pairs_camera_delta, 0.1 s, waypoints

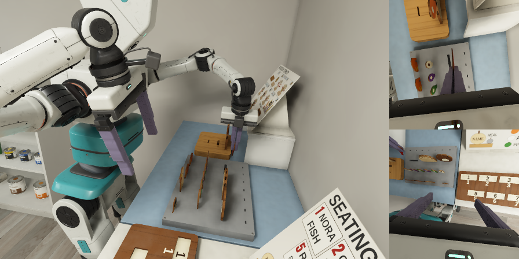R -124 42 526, 16 81 57, -22 59 -78, 128. L 159 68 917, -2 81 58, 98 12 -13, 3. Base. Camera 531, 7 -92 -39

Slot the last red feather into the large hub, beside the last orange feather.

R: position x=+1 y=+0 z=+0 rotation rx=-0.3 ry=-0.1 rz=+0.4 | L: position x=-13 y=-19 z=+42 rotation rx=+12.5 ry=+1.5 rz=-1.5 grip=-3 | base forward=+0 left=+0 turn_left=+0.0
